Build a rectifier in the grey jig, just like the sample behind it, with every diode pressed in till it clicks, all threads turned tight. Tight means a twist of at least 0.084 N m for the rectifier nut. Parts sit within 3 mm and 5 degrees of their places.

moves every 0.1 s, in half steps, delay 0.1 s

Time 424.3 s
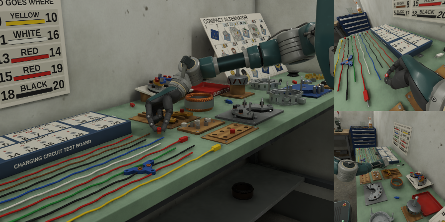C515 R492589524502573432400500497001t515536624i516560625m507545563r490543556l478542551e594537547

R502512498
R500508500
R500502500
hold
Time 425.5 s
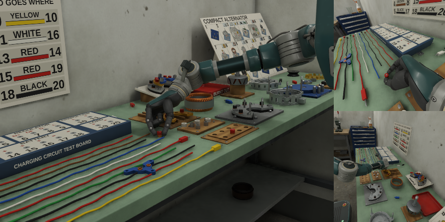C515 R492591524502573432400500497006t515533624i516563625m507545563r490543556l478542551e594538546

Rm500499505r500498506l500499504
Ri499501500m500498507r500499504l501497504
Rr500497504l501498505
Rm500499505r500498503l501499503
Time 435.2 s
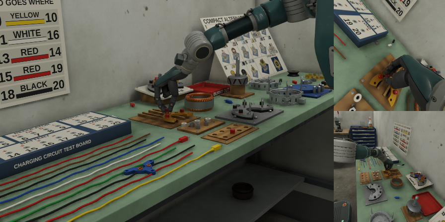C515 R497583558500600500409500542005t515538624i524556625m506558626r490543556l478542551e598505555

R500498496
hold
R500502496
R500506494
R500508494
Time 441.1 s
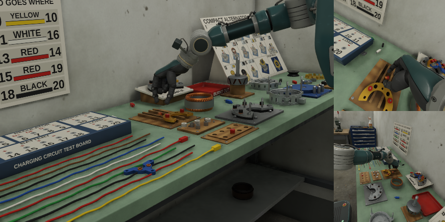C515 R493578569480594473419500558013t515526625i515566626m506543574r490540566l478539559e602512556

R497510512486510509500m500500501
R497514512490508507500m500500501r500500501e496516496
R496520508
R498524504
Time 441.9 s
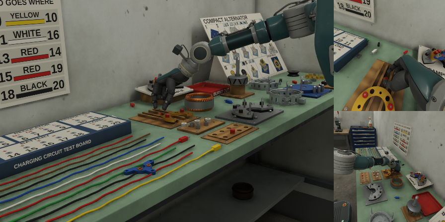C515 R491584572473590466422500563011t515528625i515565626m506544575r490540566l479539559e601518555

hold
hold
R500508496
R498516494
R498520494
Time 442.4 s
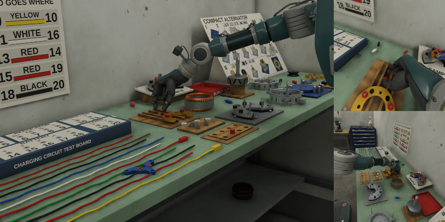C515 R491586572473590466422500563011t515528625i515565626m506544575r490540566l479539559e601519554

R498516494
R500514496
R502510498
R502506498
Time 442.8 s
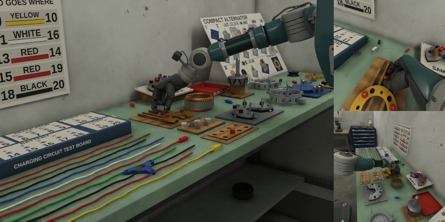C515 R491589572473590466422500563011t515528625i515565626m506544575r490540566l479539559e600521554

R502502496
hold
Rt500504500i500496500
Rt500506500i500494500
Rt500506500i500494500
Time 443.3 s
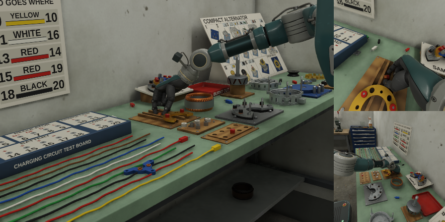C515 R491590572473590466422500563009t515530625i515563626m506544575r490540566l479539559e600521554

Rt500506500i501494500
Rt500502499i501497499
Rt500506498i501493498m500500498r500500498l500500499
Rt500509496i501491496m500500497r500500497l500500497
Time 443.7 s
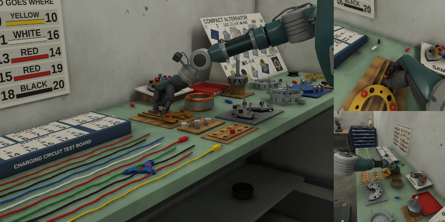C515 R491590572473590466422500563004t516533625i516559626m506544574r490540566l479539559e600521554

Rt500507498i501494498m500500497r500500497
Rt500504499i501497499m500500497r500500497l500500497
Rm500500497r500500497l500501498
Ri500497499m500500497r500501498
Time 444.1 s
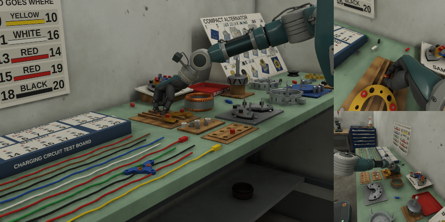C515 R491590572473590466422500563002t515534624i516558625m506544570r490540562l479539556e600521554

R500498496
R500490496
R500480496
R500460496
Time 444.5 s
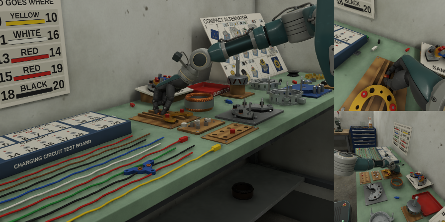C515 R491588572473590466422500563002t515534624i516558625m506544569r490541561l479540555e600520554

R500448494502500500500e508468506
R501450476516494495500
R502464456529490488500
R501482438539486482500
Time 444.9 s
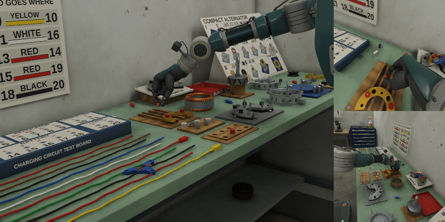C515 R491579568477594475420497560002t515534624i516558625m506544569r490541561l479540555e601511555

R503494432545482480500
R502500428549480479500t501505499i501495499m500500499r499501499l500500499
R502500430551482481500t501506498i501494498m500500498r499501498
R502502428551482481500t501507498i501493498m500500497l500501498e449478481
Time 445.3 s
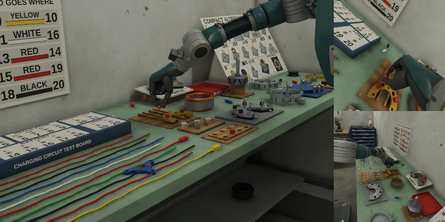C515 R492579555493599507412490547002t516534624i516558625m506544568r490541560l478540554e595505554

R502500430549482479500m500500497r500501498
R502502430549482479500t500508498i501493498m500500497r500501498l501501498
R502504430549482479500i501492498m500501498r500501498l500501498
R504504430549482479500t500507498i501493498m500501498r500501498
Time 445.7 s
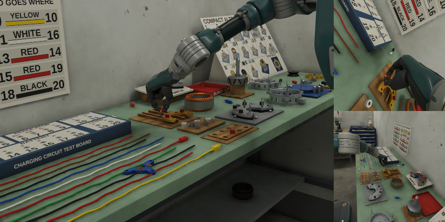C515 R493579544503593538406489533002t516534624i516558625m506544565r490542558l479541552e585502550

R504504430549482479500t500507498i501492497
R504506430549482479500t500508498e429510450
R504508432549482479500r500500499e440534453
R505520442543484482500t500507498i501494498
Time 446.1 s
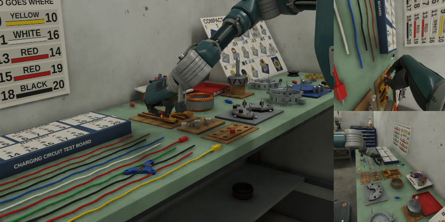C515 R494580529508569572401496515002t516534624i516557625m506545563r490543556l478542551e567503538

R504530452533486486500t500506498i501495498m500500501r500500501
R503534472520492493500t500504499i501497499m500499502r500499502l501499502e487566483
R501536488m500499503r500499503e510578501
R504524502m500499503l501499502e512546505
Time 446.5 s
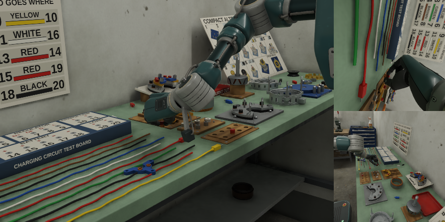C515 R494585523508556583400500509002t516534624i516558625m507545565r490542558l478541552e562511533

Ri500496499l500499502
R500500496r500500501
Rm500500501
hold
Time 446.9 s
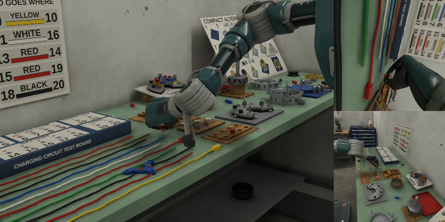C515 R494587523507556583400500509002t516534624i516559625m507544567r490542560l478540554e564517533

R500504498
R502512498e506520502
R502514498e508530502
R502514498e508526502
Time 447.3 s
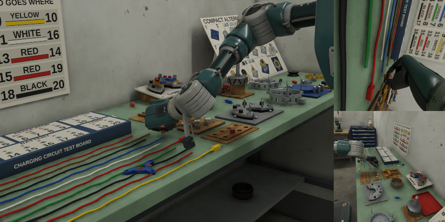C515 R494589523507556582400500509002t516534624i516559625m507544568r490542560l478540555e564519533

R500508496e504520498
R500504494e502512498
Re500500500
Rt500503499i501497499
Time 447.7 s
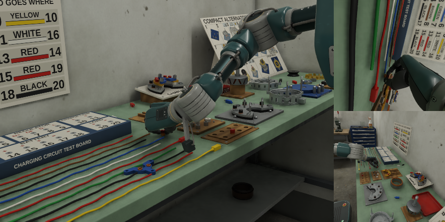C515 R494591523507556582400500509002t516534624i516559625m507544568r490542560l478540555e565523533

Rt500501500i500499500
Rt500499500i500501500
Rt500498500
Rt500498500i499502500
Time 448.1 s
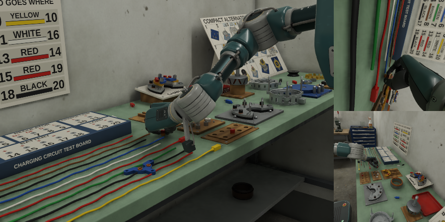C515 R494591523507556582400500509004t516533624i516560626m507544568r490542560l478540555e565522533

Rt500497500i499503500
Rt500495500i499506500m500500501r500500501l500500501
Ri500506500m500499503r500500502l500500502
Rt500497500m500499504l500500503
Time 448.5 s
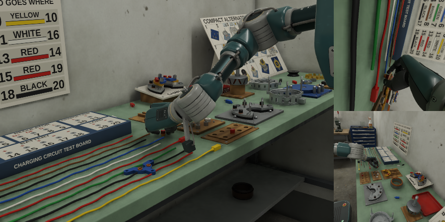C515 R494591523507556582400500509011t515528624i515565625m507544569r490542561l478540555e565522533

Ri500502500r500500502l500500502
Rm500500502r500500502l501500502
Rm500500502r500500502
Rr500500502
Rl500500501
Rm499501501r500499501l500499501
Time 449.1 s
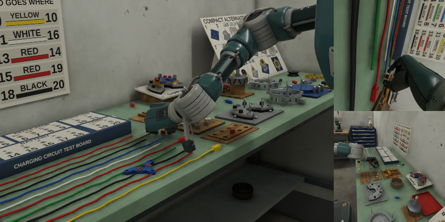C515 R494591523507556582400500509013t515527624i515567626m507543573r490542565l479540559e565522533

R502496498r500499501
R502486498
R500474498r500499501
R500468498
R500470498
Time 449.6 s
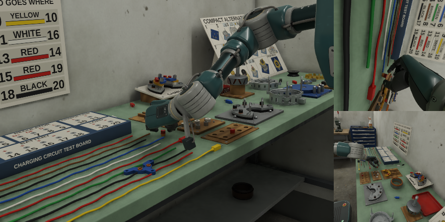C515 R494587523507556583400500509013t515527624i515567626m506544574r490540566l478539559e566520534

R500482496
hold
hold
hold
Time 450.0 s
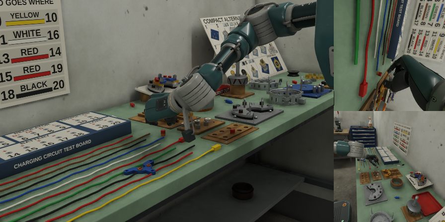C515 R494584523507556582400500509013t515527624i515567626m506544574r490540566l478539559e566519535

hold
Rt500495501i500506501m500500504
Rt499484502i500518502m499503521
Rt500471501i503529501m499525543
Rt500467498i506530498m499549544
Rt500476496i505520496m501557527
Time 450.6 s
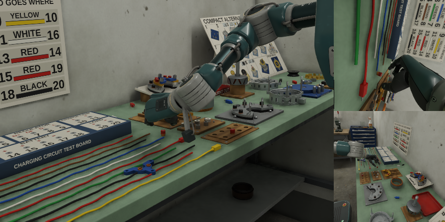C515 R494584523507556582400500509052t515506627i517591628m505555609r490540566l478539559e566519535

Ri505510498m501537508
Rm501519501
Rm501507500
hold
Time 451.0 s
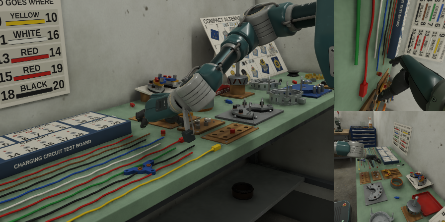C515 R494584522507556582400500509096t515489623i523605624m506604626r490540566l478539559e566519535

R502494498t500510501i501492501m500495499
R502484500496502500500t500515502i501486502m500488500
R502478502490504503500t500517501i500485501m500488500
R500484502482504505500t500514500i500488500m500487500
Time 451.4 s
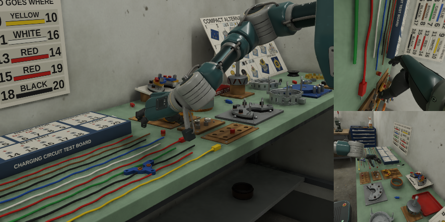C515 R494582523508558581400500510082t515499624i524595626m506598625r490540566l478539559e567518536

R500492502476506505500t500512500i500490500m500488500
R502496500474508505500t500513500i500489500m500488500
R502496500472508507500t500513500i500488500m500488500e523498519
R500496502472508507500t500510500i500488500m500488500
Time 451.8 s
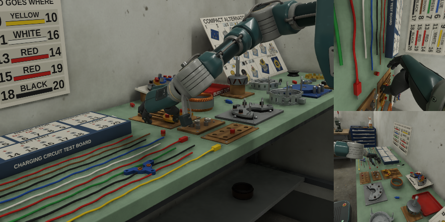C515 R495581523509571570401498514051t515515624i524580626m506583625r490540566l478539559e572518540

R500494504472508505500t500509500i500488500m500488500
R502498502472508505500t500507500i500494500m500489500
R502496502472508507500t500502500i500494500m500495500
R502496502474506507500t500503500m500496500
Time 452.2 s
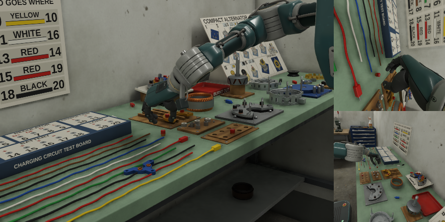C515 R495581523509584553402497521027t515526624i524568626m506568625r490540566l478539559e578518544

R502496504474506505500t501506499i499495499m500497499r500500499
R502498502472508505500t501500500i500499500m500499500r500501500
R502498502472508505500t500501500m500499500r500501500
R502498504472508507500t500499500r500500501e529502515
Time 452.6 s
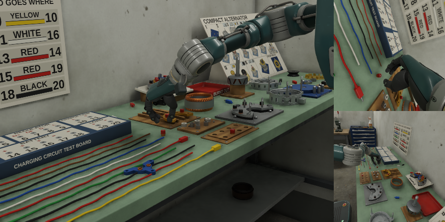C515 R495581524507594534404497527021t515529624i523564625m506565625r490541566l478539559e584520548

R502498504472508507500
R502500504472508507500
R502500502472508505500
R502500502474506505500
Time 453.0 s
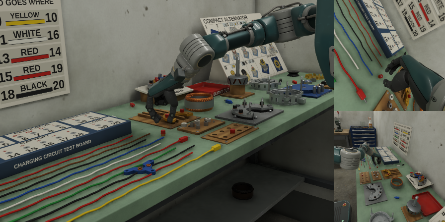C515 R495581524503599514405498533021t515529624i524565626m506565625r490540567l478539559e590522550

R502502502478506505500
R502514500486504503500
R502520500494502502500
hold
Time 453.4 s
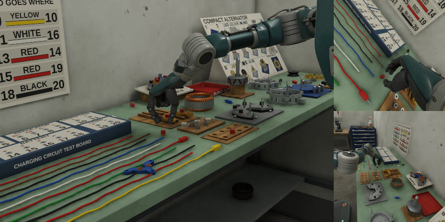C515 R496582524501600501407500536021t515529624i524565626m506565625r490540567l478539559e593523551

R500504496
R500500496500500500500
hold
R498502498
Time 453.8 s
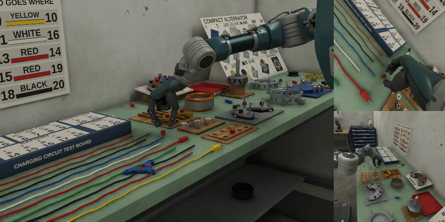C515 R496584524500600500407500536021t515529624i524565626m506565625r490540567l478539559e594525551

R494512494
R492522492
R494524494
R500520498
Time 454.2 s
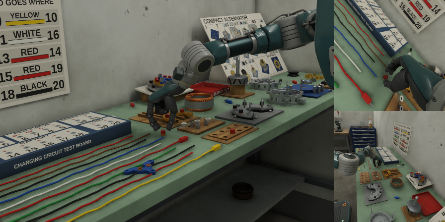C515 R494587524500600500407500536021t515529624i524565626m506565625r490540567l478539559e592526550

R502512498
hold
hold
Rt500503500i500494499m500496500
Rt500504500m500495500
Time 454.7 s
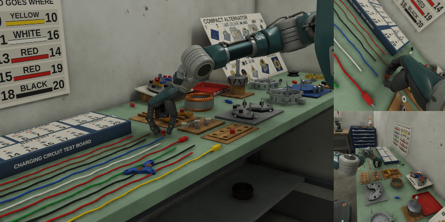C515 R494590524500600500407500536021t515529624i524565626m506565625r490540567l478539559e592528550

Ri500494500m500495500
Rt500503500i500496500m500495500
Rt500503500i500496500m500495500
Ri500495500m500495500
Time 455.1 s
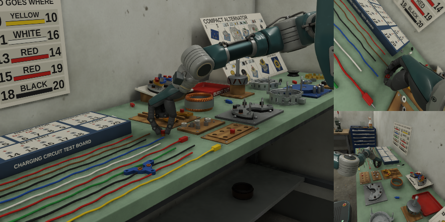C515 R494590524500600500407500536010t515533624i524557625m506558625r490540567l478539559e592528550

Rt500499500i500496500m500500499
Ri500495500m500501499
Rt500504499i499499499m500497499r500500499
Rt500509498i499499499m500495499r500500497l500501498
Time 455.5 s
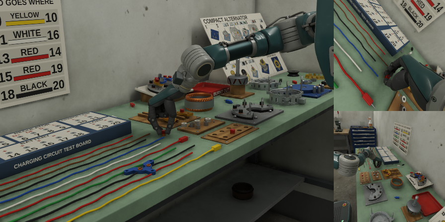C515 R494590524500600500407500536008t515532624i524552625m506557625r490540566l478539559e592528550

Rt500506499m500496499l501500497
Rt500506499i499498499m500496499r500500497l501501497
Rt500506498i499497499m500495498r500500497l501501498
Rt500507498r500500497l500500498
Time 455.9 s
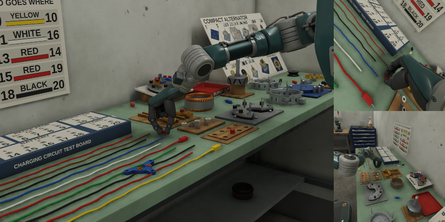C515 R494590524500600500407500536006t515534624i523553625m507556626r490540563l479540556e592528550

Rr500500497l500500498
R500494498m499495498r500500497l500500498
R500480500
R500462508i500498499r500501498l500501498e502474508
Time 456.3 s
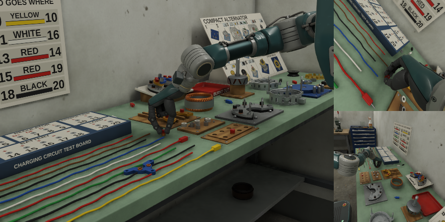C515 R494588524500600500407500536006t515534624i523553625m506556625r490540559l479540554e592527550

R501450524
R504450546
R506466570r499501499l500501499
R504482586
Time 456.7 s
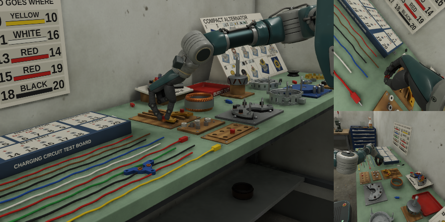C515 R495579532500600500407500536006t515534624i524553625m506556625r490541558l478541552e595522552

R505496592
R507500590500498500500r500501499
R506504580t500508497m500494497e514494505
R505510560t500509497r500501499e510494503
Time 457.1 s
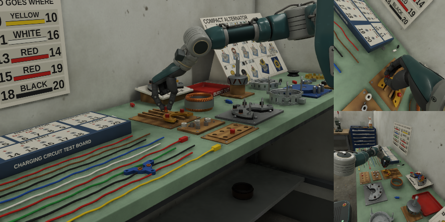C515 R496579553500600500406501535005t516534624i524553625m506556625r490542557l478542552e601519554

R502518532t499508498e502504500
R501522512t499506499i500499500l500500499
hold
Rt499507498
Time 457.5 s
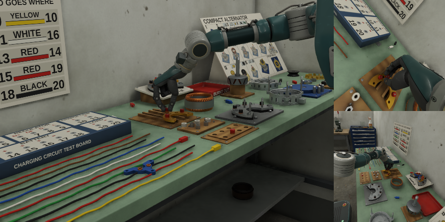C515 R496582558500600500406500535006t515534624i524553625m506556625r490543556l478542551e601520554

Rl501500500
R502500496
hold
R500504496
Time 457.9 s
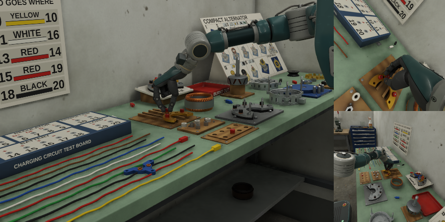C515 R497582558500600500406500535006t515534624i524553625m506556625r490543556l478542551e601520554

R500506496
R500508496
R500506496
hold
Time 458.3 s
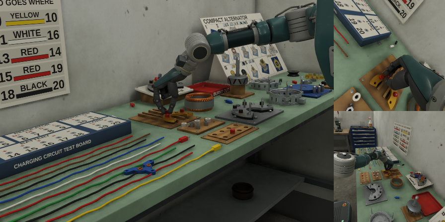C515 R496584558500600500406500535006t515534624i524553625m506556625r490543556l478542551e601521554

hold
hold
R498498498t499505499m500495498l500500501
Rt499504499i499500500m500496498r500500501l500499502
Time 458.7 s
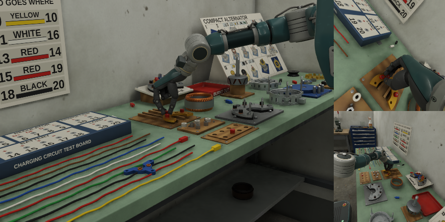C515 R496584558500600500406500535006t515534624i524553625m506556625r490543556l478542551e601521554

Rt499503499m500497499r500499502
Rt499504499r500499503l501499502
Rl501499502
hold
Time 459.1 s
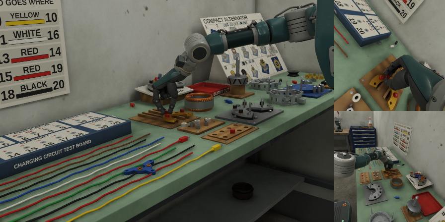C515 R496584558500600500406500535007t515533624i523553625m507556625r490542559l478541553e601521554

Rt499504499r500500501
Rt499503499m500498499l500500501
Rt500501500m500499500l500501500
Rt500499500i500501500m500501500r500500499l500500499
Rt500499500i500502500l500500499
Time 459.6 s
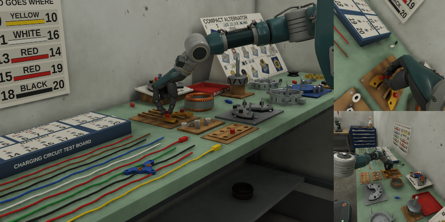C515 R496584558500600500406500535008t515532625i523554625m507556626r490542560l478541554e601521554

Rt500498500i500503500m500502500
Rt500497500i500503500m500503500
Rt500495500i500507500m500508500r500500501l501500501
Rt500497500i500508500m500506500r500499503l500500502
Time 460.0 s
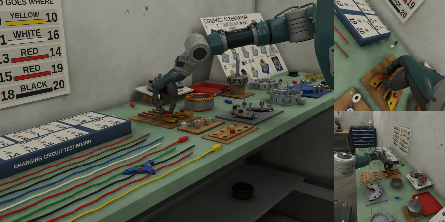C515 R496584558500600500406500535015t515529625i523558625m507560626r490542559l478540554e601521554

Rt500500499r500499505
Rt500502500r500499505l500500502
Ri501501500r500499503
Rr500500502l500500502
